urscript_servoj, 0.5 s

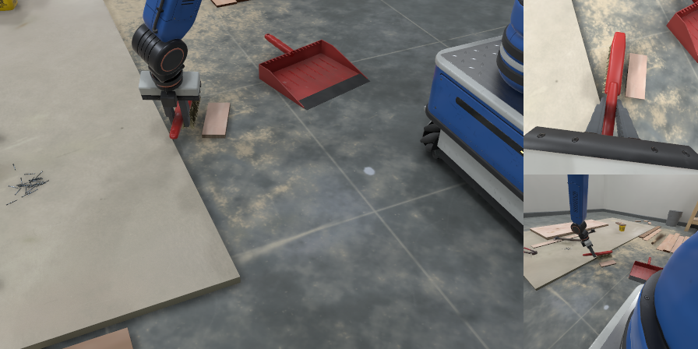R joints 26 69 89 -49 31 -47, 926 -514 77, -16 -36 -92, -91 42 -1, 22. Camera 1173 648 880, -28 -71 -64, -92 38 -2
servoj([0.4600, 1.2008, 1.5457, -0.8632, 0.5403, -0.8138])
rq_move(212)

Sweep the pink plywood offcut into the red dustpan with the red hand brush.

servoj([0.4621, 1.2147, 1.6062, -0.9485, 0.5020, -0.6901])
rq_move(231)
